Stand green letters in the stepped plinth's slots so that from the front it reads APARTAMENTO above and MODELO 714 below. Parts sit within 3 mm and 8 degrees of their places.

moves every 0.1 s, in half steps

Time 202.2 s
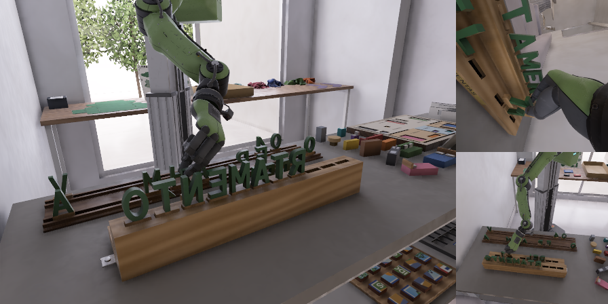C519 R482553379441573465551499414001t515536624i516560625m506543571r490540564e455476462

R513514499504506495500
R504518498502506497500
R491516499503504500500
hold
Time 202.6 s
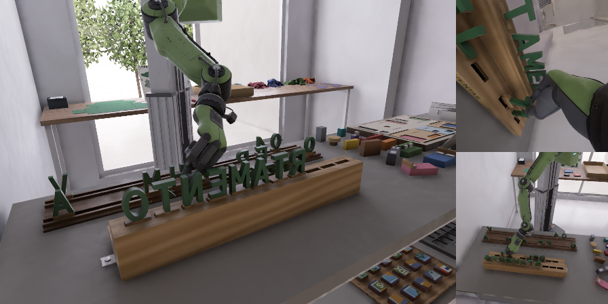C519 R482557379441574469548501412001t515536624i516560625m506543571r490540564e459479463

hold
R500498500
hold
hold
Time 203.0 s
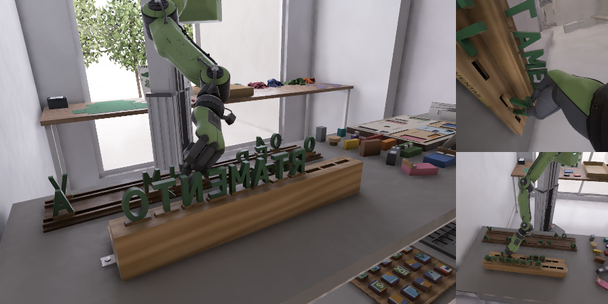C519 R482557379441575469547501412001t515536624i516560625m506543571r490540564e459479463

hold
hold
R500504500
R500514500e500516500
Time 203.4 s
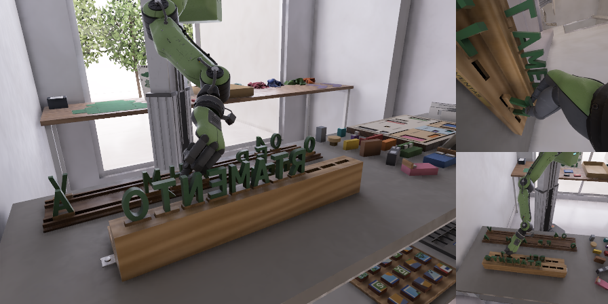C519 R482557379441575469547501412001t515536624i516560625m506543571r490540564e459479463

R500524500e498526499
R500524500e498526499
R500512500
hold
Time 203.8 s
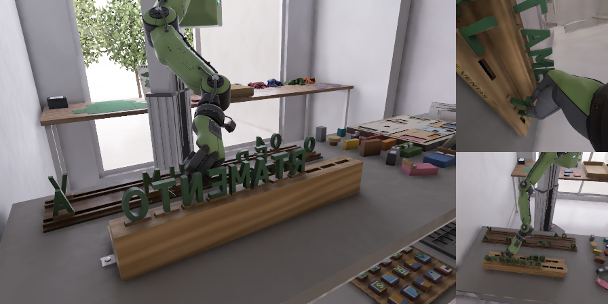C519 R482562379441575469547501412001t515536624i516560625m506543571r490540564e459484463

hold
Rt500501500i500499500
Rt499500500i500499500
Rt500498500i500501500
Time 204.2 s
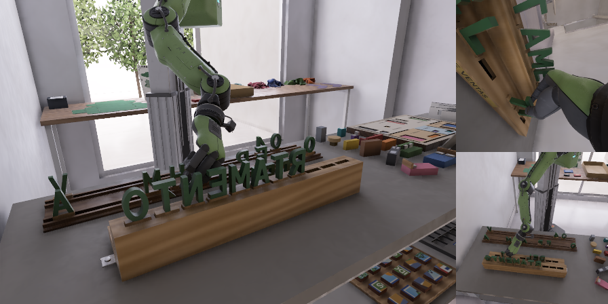C519 R482561379441575469547501412001t515535625i516560625m506543571r490540564e459484463

Rt500497500i500503500
Rt500496500i499505500
Rt500492500i499507500m500500501r500500501
Rm500500502
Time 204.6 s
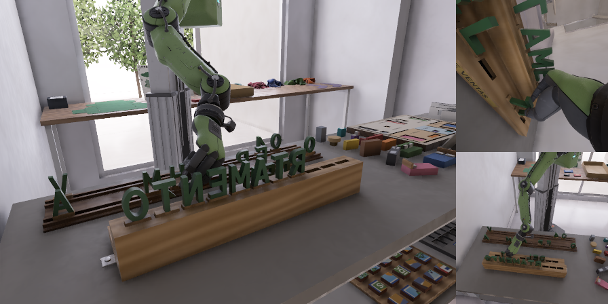C519 R482561379441575469547501412009t515530625i515564625m506543571r490540564e459484463

Rm500500502r500500502
hold
Rm500500501
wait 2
R502490501499500502500
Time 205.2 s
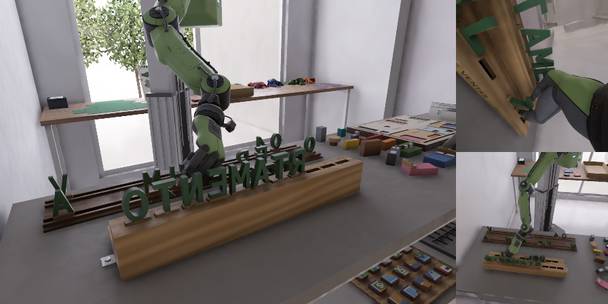C519 R482561379441575469547501412015t515526625i515567625m506543574r490540566e459484463

R502476501495500504500
R501466506493500502500
R500466520491498499500
R502472538492496494500
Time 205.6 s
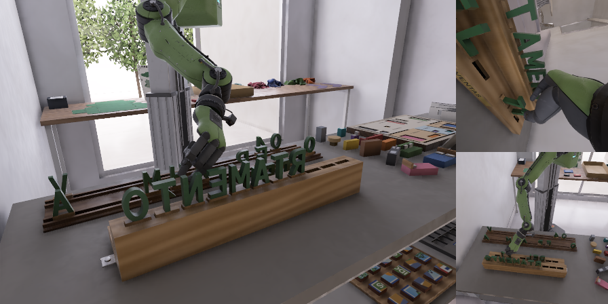C519 R482555380441573465548497412015t515526625i515567625m506543574r490540566e453479461

R504486560497494490500
R506496576501494486500
R506502586505494484500
R506506594509494481500
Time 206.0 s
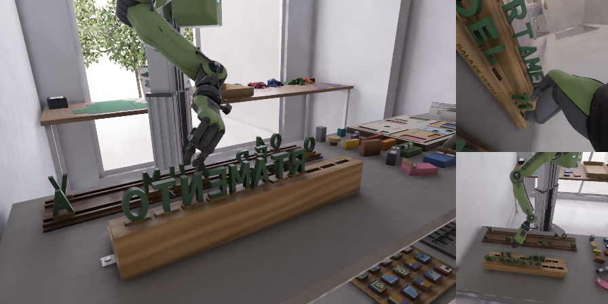C519 R483553393449577462551492414015t515526625i515567625m506543574r490540566e443468458

R504510600513496482500
R502514596516498482500
R502518586517500483500
R500526564515504486500
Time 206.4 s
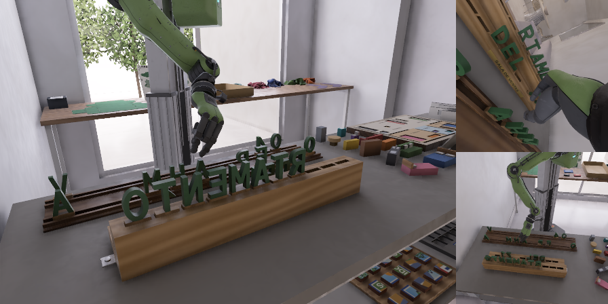C519 R484555414461586469553493415015t515526625i515567625m506543574r490540566e439460456

R498538536512504494500
R498540516508504499500
R499536504506502499500
R500524500503502500500
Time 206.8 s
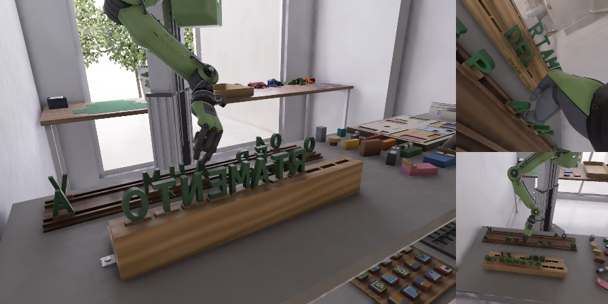C519 R484563421464590477550498413015t515526625i515567625m506543574r490540566e436468462

hold
hold
R500500500
hold
Rt500506500i500495500
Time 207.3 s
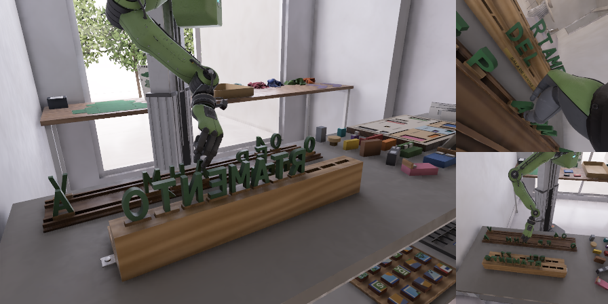C519 R484565421464591478549499413015t515526625i515567625m506543574r490540566e436470463

hold
Rt500506500i500495500
Rt500505500i500495500
Rt500505500i501495500
